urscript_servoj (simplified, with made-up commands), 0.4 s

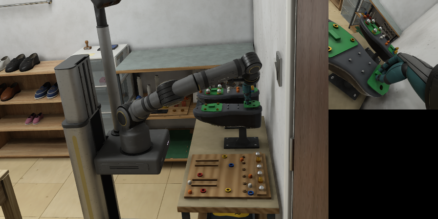R joints -142 -59 -98 51 -25 93 -71, 542 35 196, 0 0 -100, -1 100 0, 8, tips 13 29 105, 18 49 106, 4 50 105. Torso joints 406. Base. Camera 515 -1448 790, -20 90 -38, 98 17 -11
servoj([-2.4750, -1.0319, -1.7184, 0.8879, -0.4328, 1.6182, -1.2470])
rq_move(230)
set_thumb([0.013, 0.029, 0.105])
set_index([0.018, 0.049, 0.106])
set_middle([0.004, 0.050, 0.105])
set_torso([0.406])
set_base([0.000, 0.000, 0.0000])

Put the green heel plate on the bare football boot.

servoj([-2.4704, -1.0348, -1.7184, 0.9004, -0.4339, 1.6081, -1.2470])
rq_move(255)
set_thumb([0.015, 0.038, 0.103])
set_index([0.018, 0.044, 0.104])
set_middle([0.004, 0.047, 0.104])
set_base([0.000, 0.000, -0.0003])
